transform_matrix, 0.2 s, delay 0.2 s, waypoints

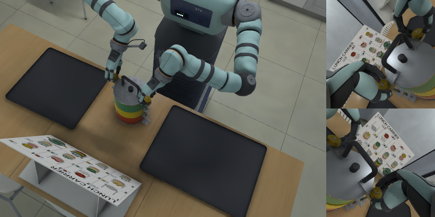R 548 -150 186, 0 0 -100, 99 -13 0, 24, tips 12 21 104, 21 59 106, 6 58 105. L 585 8 187, 0 0 -100, -89 46 0, 26, tips 14 -20 105, 21 -58 105, 5 -60 106. Base. Camera 1118 222 1125, -48 -13 -87, -40 91 8
right matrix: 0.130 0.991 -0.003 0.548 0.991 -0.131 -0.005 -0.150 -0.005 -0.003 -1.000 0.186; gripper: 0.024; thumb: 0.012 0.021 0.104; index: 0.021 0.059 0.106; middle: 0.006 0.058 0.105
left matrix: -0.455 -0.890 0.001 0.585 -0.890 0.455 0.005 0.008 -0.005 0.001 -1.000 0.187; gripper: 0.026; thumb: 0.014 -0.020 0.105; index: 0.021 -0.058 0.105; middle: 0.005 -0.060 0.106
base: 0.000 0.000 0.000

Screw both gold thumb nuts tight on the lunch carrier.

right matrix: -0.493 0.870 0.001 0.548 0.870 0.493 0.000 -0.152 0.000 0.001 -1.000 0.186; thumb: 0.013 0.024 0.105; middle: 0.006 0.059 0.106
left matrix: 0.319 -0.948 0.000 0.585 -0.948 -0.319 0.001 0.007 -0.001 0.000 -1.000 0.187; gripper: 0.022; thumb: 0.013 -0.023 0.105; index: 0.020 -0.055 0.105; middle: 0.005 -0.055 0.105
